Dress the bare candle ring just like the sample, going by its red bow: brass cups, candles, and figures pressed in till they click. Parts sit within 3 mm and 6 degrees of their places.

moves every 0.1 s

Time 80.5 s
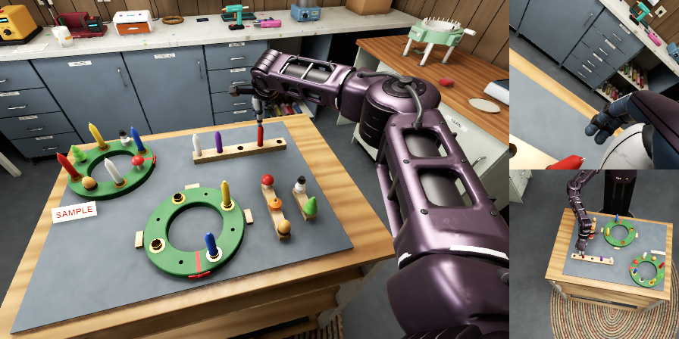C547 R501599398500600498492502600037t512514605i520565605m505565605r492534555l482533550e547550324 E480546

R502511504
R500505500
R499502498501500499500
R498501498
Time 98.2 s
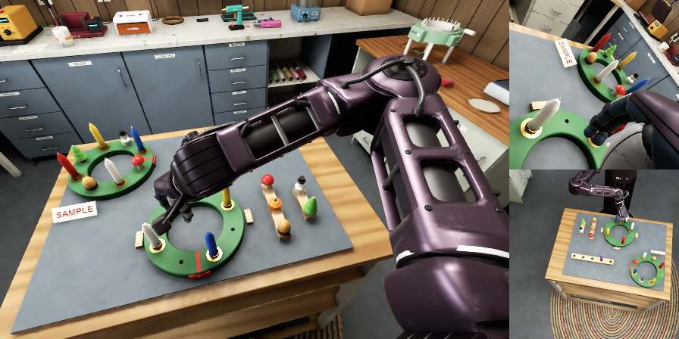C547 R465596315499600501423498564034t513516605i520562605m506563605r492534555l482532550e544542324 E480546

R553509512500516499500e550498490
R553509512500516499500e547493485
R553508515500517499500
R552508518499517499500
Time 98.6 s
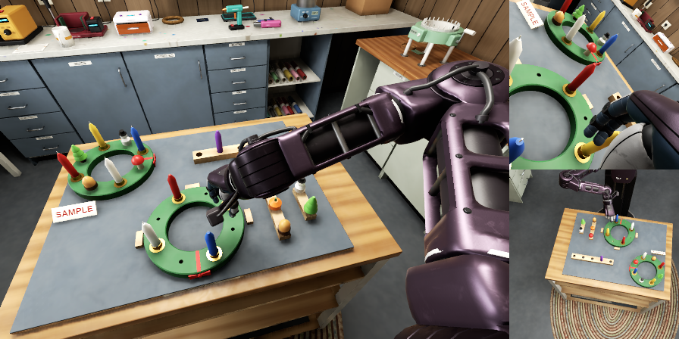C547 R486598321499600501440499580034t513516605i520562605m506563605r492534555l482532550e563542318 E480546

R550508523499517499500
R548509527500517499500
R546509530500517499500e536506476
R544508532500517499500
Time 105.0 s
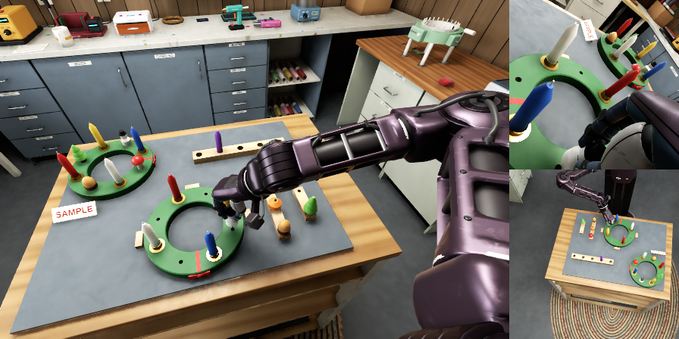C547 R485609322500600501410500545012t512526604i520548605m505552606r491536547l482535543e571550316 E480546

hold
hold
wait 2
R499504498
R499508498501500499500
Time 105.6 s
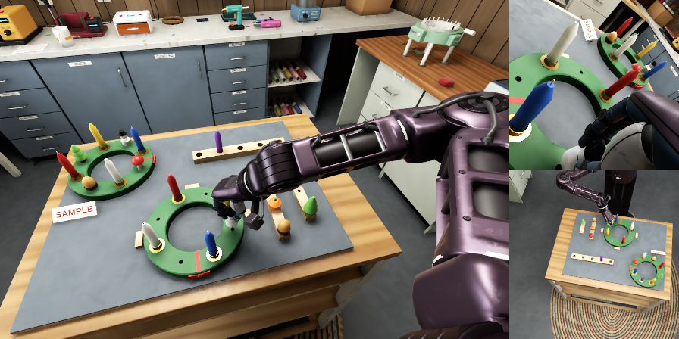C547 R485610322500600500411500545012t512526604i520548605m505552606r491536547l482535543e571550316 E480546

R499509498
R499508499
R499507499
R499507499
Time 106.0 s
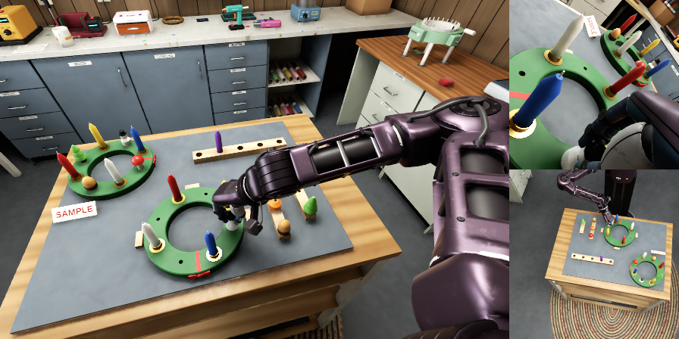C547 R485613322501600501411500545012t512526604i520548605m505552606r491536547l482535543e570552316 E480546

hold
hold
hold
R500505499
R500510499
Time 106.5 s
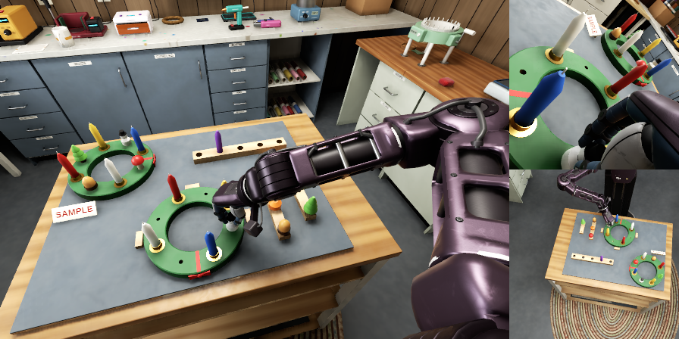C547 R485614322501600501411500545012t512526604i520548605m505552606r491536547l482535543e570553316 E480546

R499512499
R499511499
Rt501519493i498491496m499489495
R500508499t501522492i498491496m499489495
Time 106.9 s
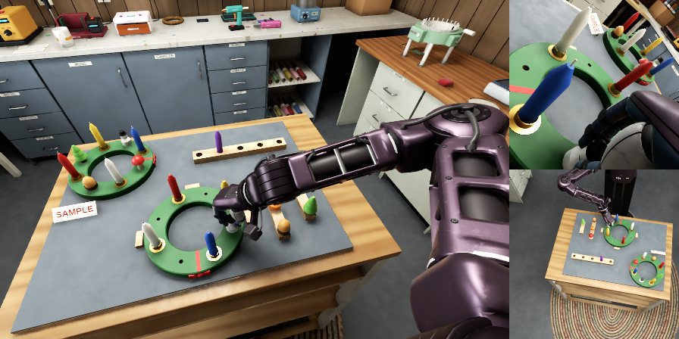C546 R484616322501600502410500545011t512526604i520548605m505552605r491536547l482535543e570555317 E480546

R500507499500500499500t502524491i498490496m499488495
Rt502524490m500488495
hold
R500505500m500487495
R500503500e501496500
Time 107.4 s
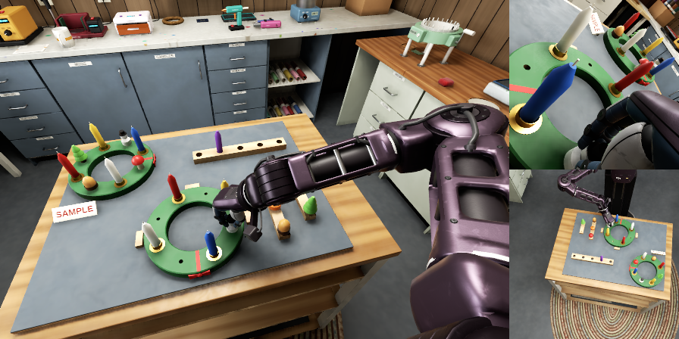C546 R484616322501600502410500545010t512527604i521546604m505552605r491536547l482535543e570555317 E480546

R500501500e502495500
R500499500e500494498
R500499500
Rt502522491i497491496m501485493
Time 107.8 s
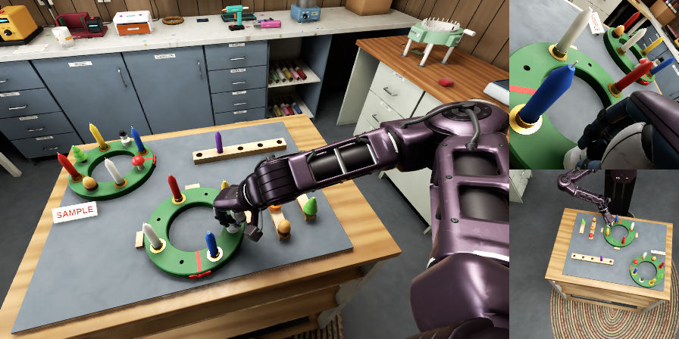C547 R485616321501600502410500545010t512527604i521546604m504553605r491536547l482535543e570554316 E480546

hold
hold
R499501499t501512496i499496498m499492497
R499503499t500501500i501500500m499499500
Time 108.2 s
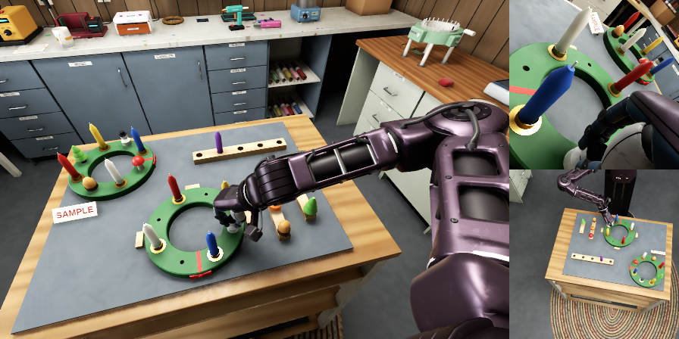C547 R485616321501600502410500545011t512526604i520546604m507553605r491536547l482535543e570555316 E480546

Rt500498500i501502500m499502500
R500502499t500497500i500505500m498504500
R500501499t501491500i502514501m498510500r500500501l500500501
R499499499t501481500i501523501m499519499r501497503l501498502
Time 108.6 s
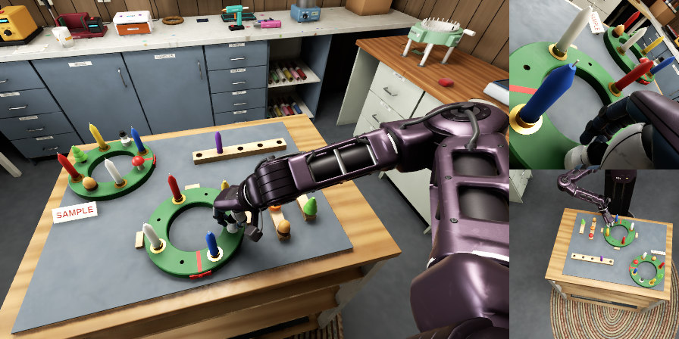C547 R485617321501600502410501545025t512520604i522555605m505560606r491536548l482535543e570555316 E480546

R499492499t501486500i499519500m500513499r500498505l500499504
R500484499i498511500r500499503l500499503
R504478501500502500500i498503500m501500500r500500502
R511477502500505500500r500500502l500500501
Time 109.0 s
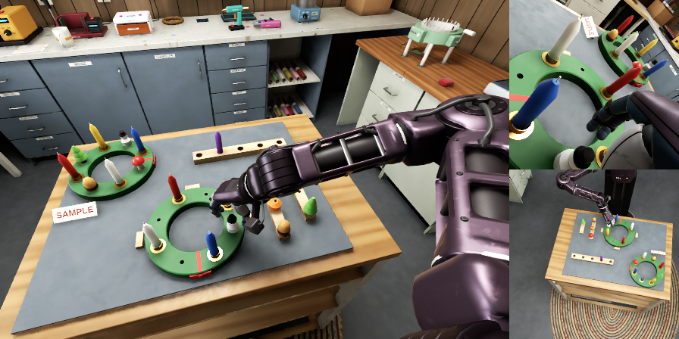C547 R486610322501600502411500546049t512509604i520570605m505570605r492534552l482533547e571552316 E480546

R525484507500510500500l500500501
R538492510500514501500r500500502l500500501
R545497512499517501500r500500502l500500501
R543498512499518500500l501500501
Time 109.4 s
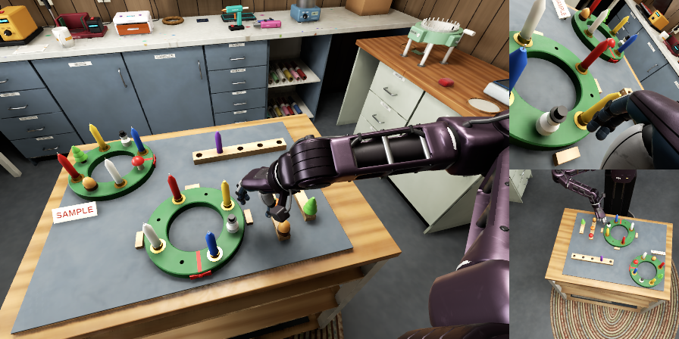C547 R501606326500600501422500562049t512508604i520570605m506570605r492533554l481533548e583551307 E480546

R540499512499518500500r500500502l501500501
R540499511500518500500l500500501
R541499511500518500500l500500501
R543499512500518500500l500500501
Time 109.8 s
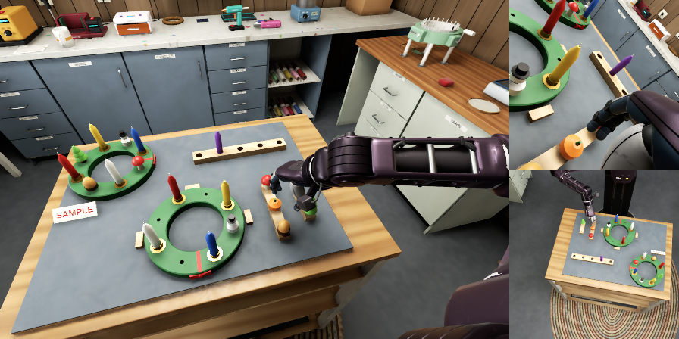C547 R517605331500600500440500580049t513508604i520570605m506570605r492533556l482533549e595553295 E480546

R543500513499516500500
R540502511499513500500
R527507507500508500500
R513512504500504499500
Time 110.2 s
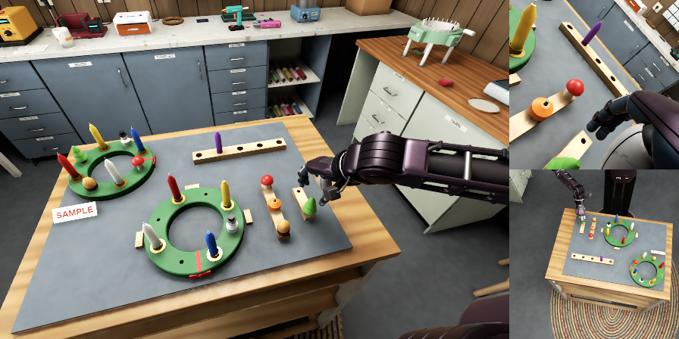C547 R531606335499600500453500588049t513508604i520570605m506570605r492533556l482533550e602555284 E480546

R502510501
hold
R499502500
hold
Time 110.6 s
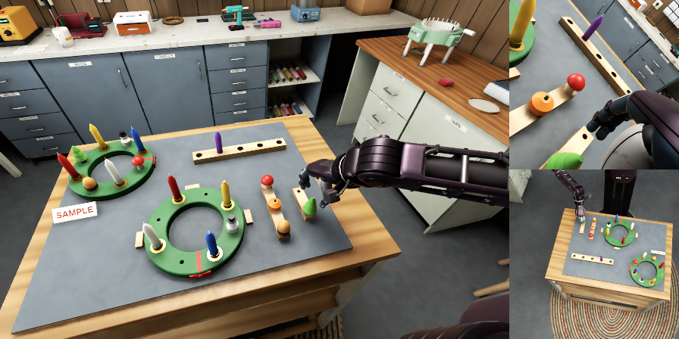C547 R532608335500600499453501588049t513508604i520570605m506570605r492533556l482533550e602555284 E480546

hold
R499506499501500500500t500505500i500495500m500495500
R499511498
R499515498t500503500i500499500m500499500
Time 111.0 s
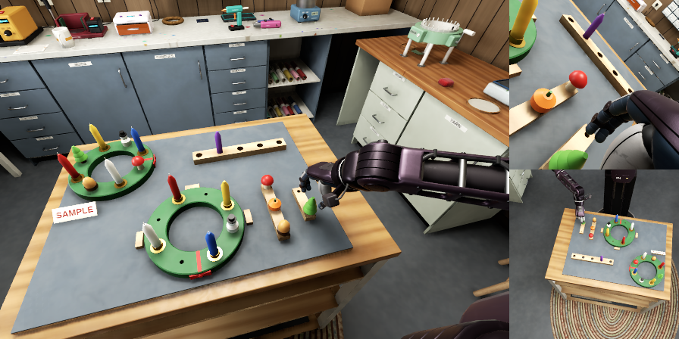C547 R532611335500600500453500588041t513512604i520566605m506566605r492533556l482533550e602555284 E480546

R499516499t501511499i500495500m500496499r500500498l500500499
R499517500t500503500i500498500m500498500r500501500l501500500
R499517500t501511499i499493499m500493499r500501498l500500499
R499515499t499496501i500501500m500501501r500500501l500500501
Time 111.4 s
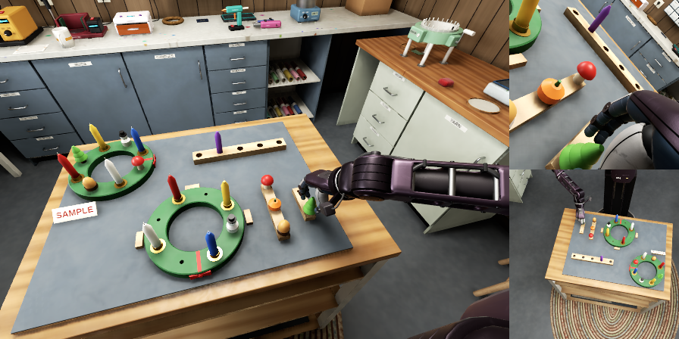C547 R532617335500600500453500588030t513520604i519562605m506562605r492534554l482533549e602556285 E480546

R499513499
R499508499
R499504500t500497500
hold
hold
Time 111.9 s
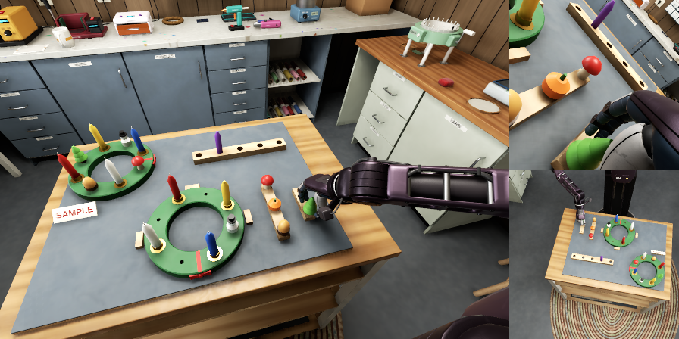C547 R532620335500600500453500588039t513514605i520565605m506565606r492534556l482533550e601557286 E480546

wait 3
R498502500
hold
hold
R499501500
hold
hold
Rt500506500i500495500m500494500
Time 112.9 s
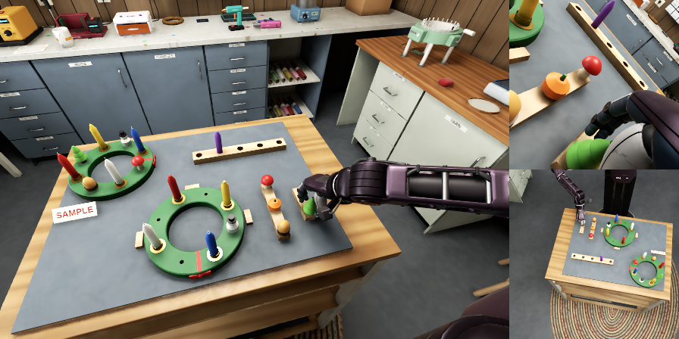C547 R532620335500600500453500588039t513514605i520565605m506565606r492534556l482533550e601557286 E480546

hold
Ri500495500m500494500
Rt500505500i500495500m500494500
Rt500504500i500495500m500494500
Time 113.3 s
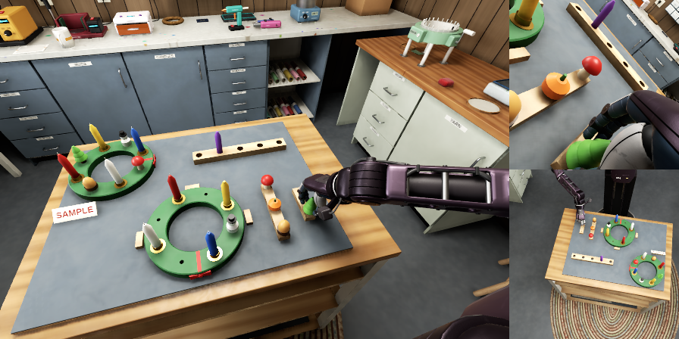C547 R532620335500600500453500588026t513519605i520559605m506558606r492534556l482533550e601557286 E480546

Rt500505500i500495500m500494500
Rt500505500i500495500m500494500
Rt500500499i500495500m500499499
Rt500505498i500498499m500496498
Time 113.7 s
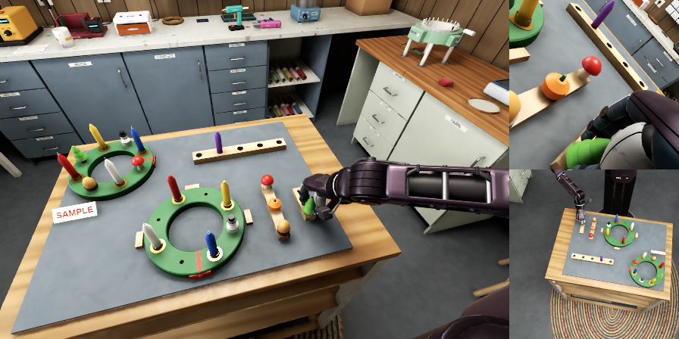C547 R532620335500600500453500588021t513521605i520554606m506555607r492534556l482533550e601557286 E480546

Rt501513496i499496498m499493496r500500498l501500499
Rt502521494i499493497m499489496l501500498
Rt502522493i498491497m499487495r500500497
R499495499l500500498
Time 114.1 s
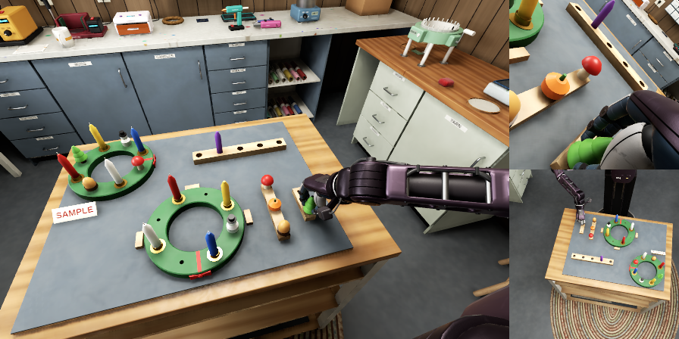C547 R532620335500600500453500588018t513524604i520554605m505555606r492534554l482533548e601557286 E480546

R499486499r500500498l500500498
R496474500t502519494r500500498
R491465503i499490497m500486494r500500498l501500498
R479464511501499500500
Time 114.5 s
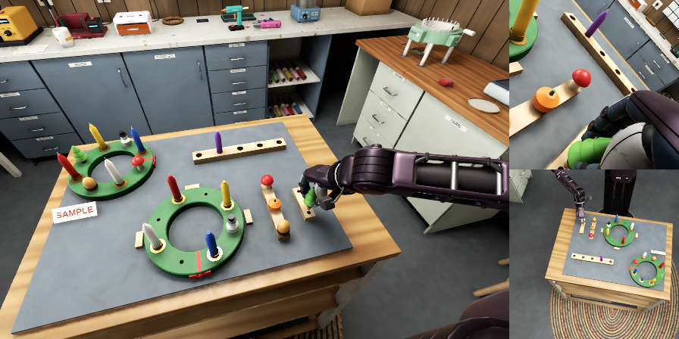C547 R530611336500600500453500589018t513524604i519554605m505555606r492533551l482533546e601556286 E480546

R465471519500498500500r500500498l500500498
R454480525500497499500e466480544
R448487528500497499500e459479547
R446490525501497500500r500501498l500501499e456480542
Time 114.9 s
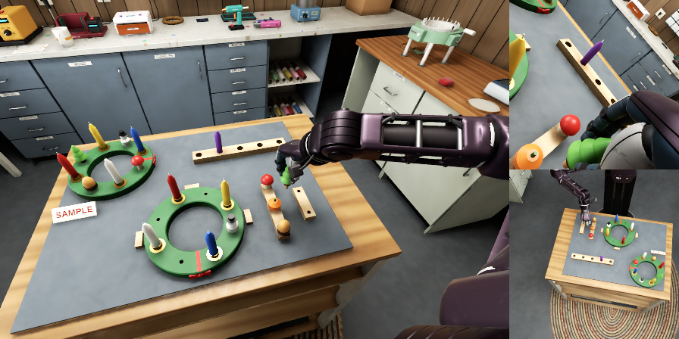C547 R515601345500600500450500587017t513524604i520553605m506555606r492533549l482533545e589549301 E480546

R443492519500497500500
R441491513500497500500
R440491506
R440492500501498501500r500501499l500501499
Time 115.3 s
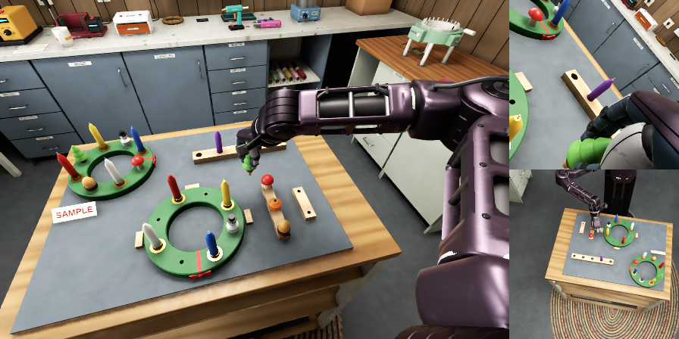C547 R492597351501600500447501585017t513524604i520553605m506555606r492534548l482534544e569544316 E480546

R440493495501497501500e450490519
R444500493e452492515
R453512493501498500500
R467525494r499501500
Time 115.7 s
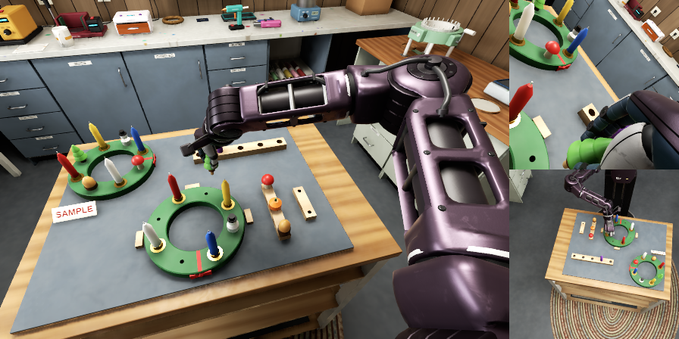C547 R470597349500600500445500583017t513524604i520553605m506555606r492535547l482535543e550542323 E480546

R483534497
R494534498500499501500
R499530499
R500520499
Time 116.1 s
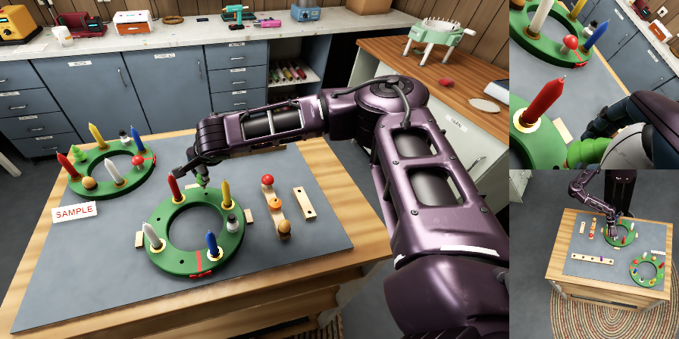C547 R466609348500600500443500582017t513524604i520553605m506555606r491536547l482535543e545550324 E480546

R500510499
hold
hold
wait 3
R500500498
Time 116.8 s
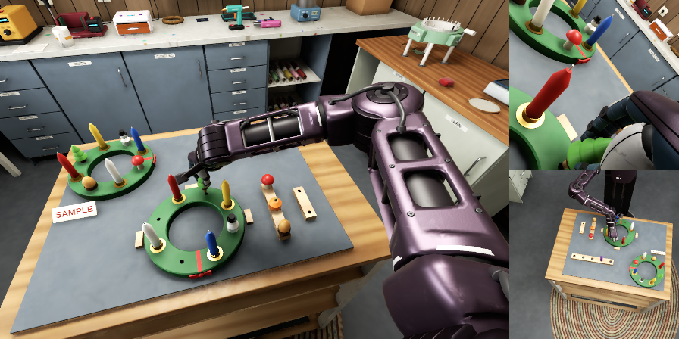C547 R466612348500600500443500582017t513524604i520553605m506555606r491536547l482535543e545552324 E480546

hold
hold
hold
R499504497506500499500
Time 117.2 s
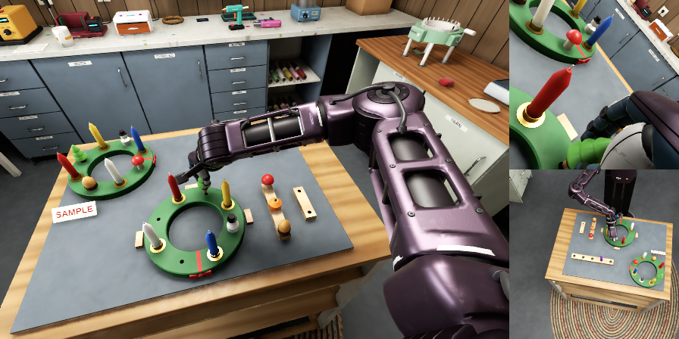C547 R466612348500600501444499583017t513524604i520553605m506555606r491536547l482535543e545552324 E480546

R498507496511500498500t503519494i499491497m498485493
R498509496509500498500
R498507498e497501501
R499507499501500500500e498500500
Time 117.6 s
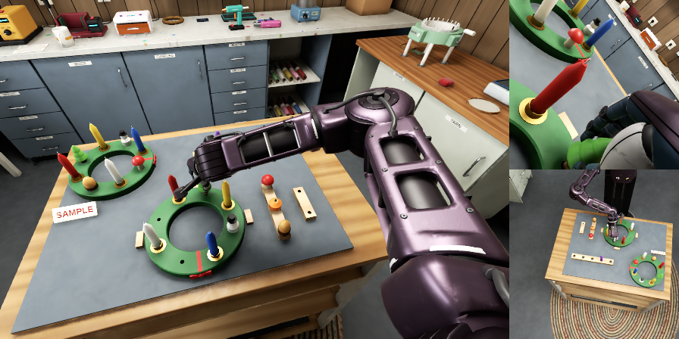C547 R466615348502599510443492582017t514524604i521553605m504554606r491536547l482535543e544555324 E480546

R500507499e499499500
hold
hold
Rt500516495i498493498m501488494
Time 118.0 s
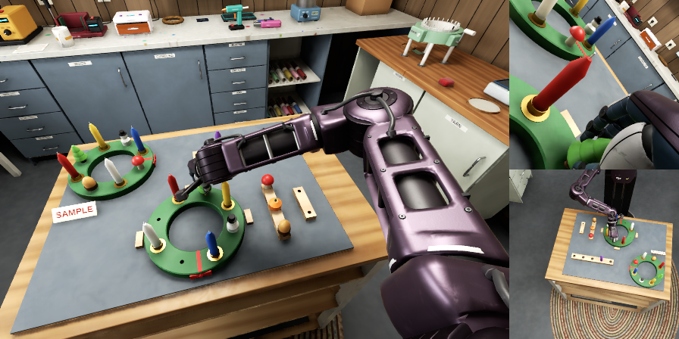C547 R466616348501599511443492582017t514524604i521553605m504554606r491536547l482535543e543554325 E480546

Rt499513496i498495498m501489495
hold
R499503499
R499507498i499495499
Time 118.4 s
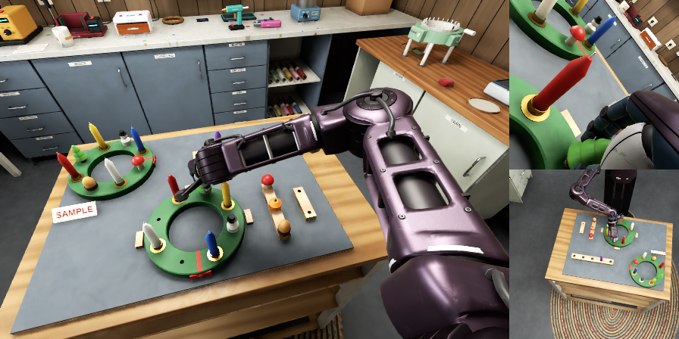C547 R466617348501599511443492582018t513523604i520553605m505555606r491536547l482535543e543554325 E480546

R499510498
R500511499
R500509499
Rt502516496i499493498m499487495
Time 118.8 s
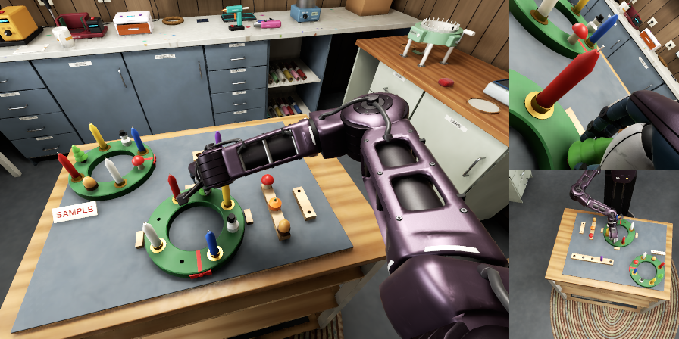C546 R465619348501599512443491582017t512524604i520553605m505555605r491536547l482535543e543556325 E480546

Rt502518495i499492498m499486494
R500508499t502519494i498492497
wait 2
R501505499
R501503499
R500500499
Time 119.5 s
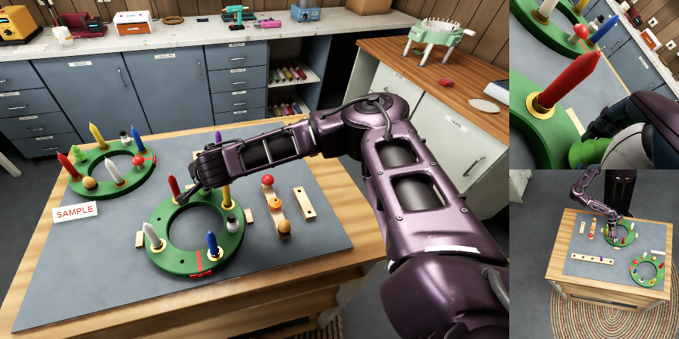C547 R465618348501599511443492582017t512524604i519553605m504555605r491536547l482535543e543556325 E480546

R501498499
hold
R500498499
hold
hold
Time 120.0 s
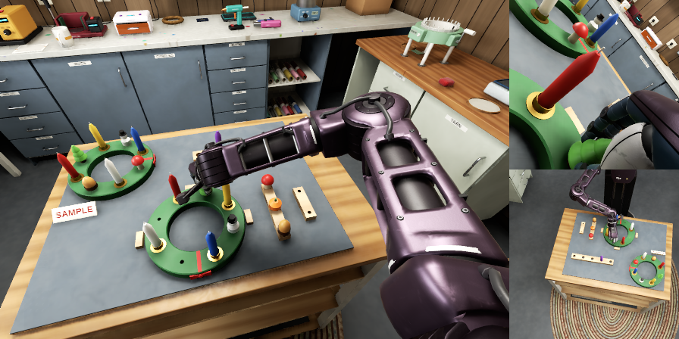C547 R466618348502599511443492582017t512524604i519553605m504555606r491536547l482535543e543556324 E480546

R499500499t501510498i500496499m500493497
R499502499t500501500i500500501m500499500
Rt500498500i500502500m500502500
Rt500496500i500504500m500505500
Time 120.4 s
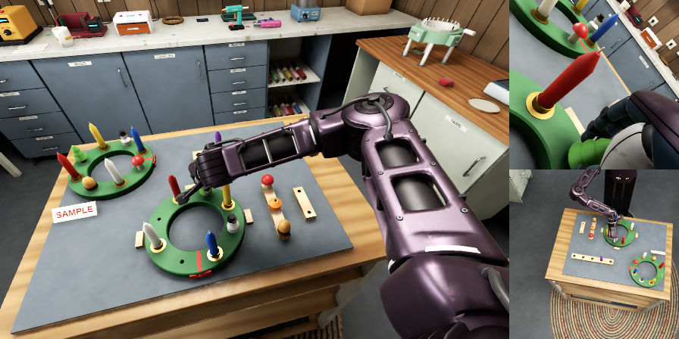C547 R466618348501599511443492582021t512522604i520554605m504556606r491536547l482535543e543556325 E480546

R499501499t500490500i500511500m500512500r500500501l500500501
R500498499t501481500i500518500m500518499r500499504l500498504
R500490499t501485500i500515500m501513499r500499503l500499503
R500482499t501492500r500499505l501498504
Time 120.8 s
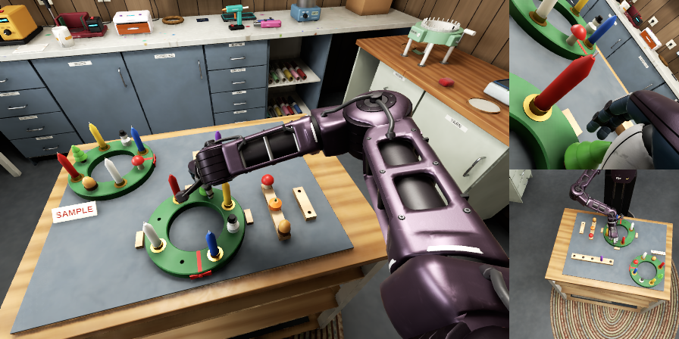C547 R466616348501599511443492582053t513506604i520571605m505573605r491535550l481534546e543555324 E480546

R499474499t500499500m501501500r500500503l500500502
R501473500500501500500l500500502e503480499
R513478509499503500500r500500502l500500501e513482497
R527487519498504500500l501500501e526486494
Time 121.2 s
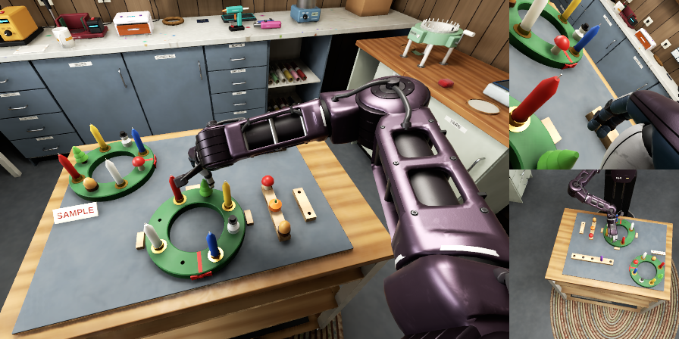C547 R469607350501599510445492583054t513506605i520572605m506573605r491535554l481533548e546549324 E480546

R542497526497505501500
R550501525496507501500r500500501l500500501
R555504516495507501500l500500501
R556505504496507500500r500499501e546500482
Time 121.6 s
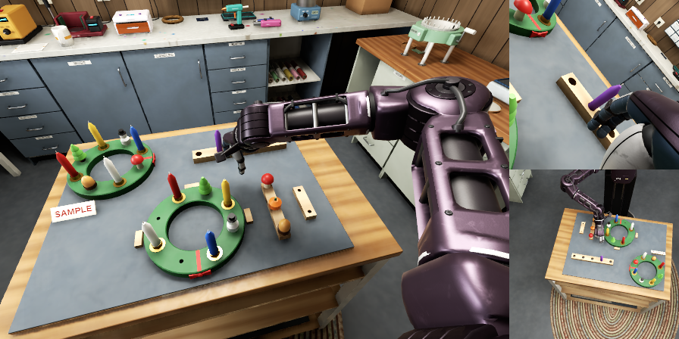C547 R489606359500600504453497588054t513506605i520572605m506573605r491534555l482533549e561548320 E480546

R554505493496506500500e545500479
R548506487497506500500l501499501e540499478
R533512488e529504483
R516514493499502500500
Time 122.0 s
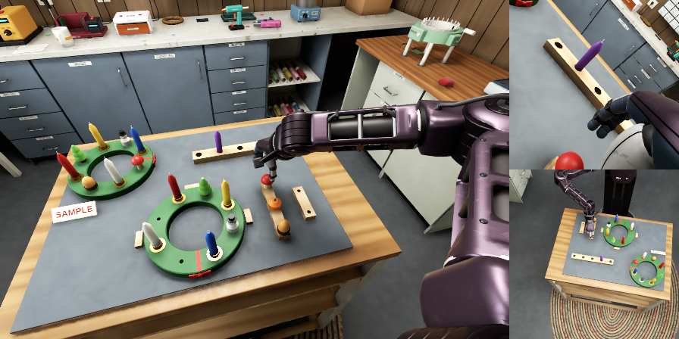C547 R505610355500600501459499591054t513506605i520572605m506573605r491534556l482533550e576549312 E480546

R504511497
R500506499
hold
hold
hold
